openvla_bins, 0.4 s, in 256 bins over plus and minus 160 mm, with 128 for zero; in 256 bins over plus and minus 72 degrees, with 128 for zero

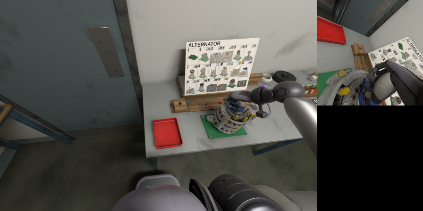R 337 7 544, 2 59 81, -62 -63 47, 3, tips 14 27 90, 16 48 92, 6 37 58, -8 34 52. Base. Head -6 54. Camera 614, 0 -58 -81

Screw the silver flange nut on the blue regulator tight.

128 128 128 129 163 177 0 128 127 129 128 130 129 128 128 126 128 128 127 128 128 128 128 128
